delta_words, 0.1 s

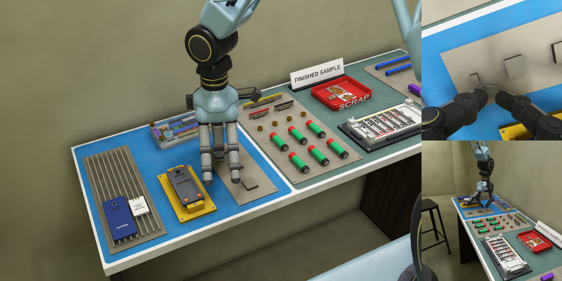R -24 631 767, 0 100 0, 4 0 -100, 9, tips 0 -17 176, 30 125 157, 0 15 178, -30 122 159. Base. Camera 670, -4 62 78, 100 7 0

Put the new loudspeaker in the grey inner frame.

R left 1 down 2 tipaway 0 open 1t500500500i500499500m500500500r500503497 B500500500
